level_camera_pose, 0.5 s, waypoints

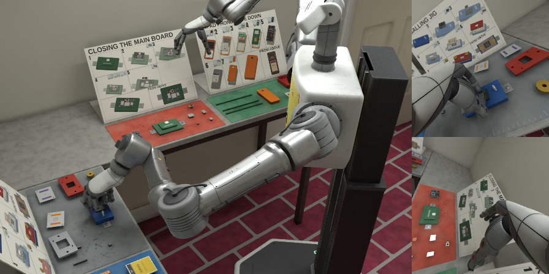R -40 856 1781, 0 100 0, -100 0 9, 104, tips 9 -10 133, 25 112 135, 7 113 135, -11 113 131. L -320 1072 1131, -9 99 4, 83 5 55, 8, tips 17 -34 123, 18 -70 125, 7 -47 72, -11 -44 64. Base. Camera 1096, 1 58 81, 100 -1 0
R490714695500600500400500509104t500500500i500500500m500500500r500500500 L420768533491599504583505555008t500500500i500500500m500500500r500500500 B500500500

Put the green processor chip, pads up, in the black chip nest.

L420765533491599504583505555005t500498500i500503500m500500508r500501507
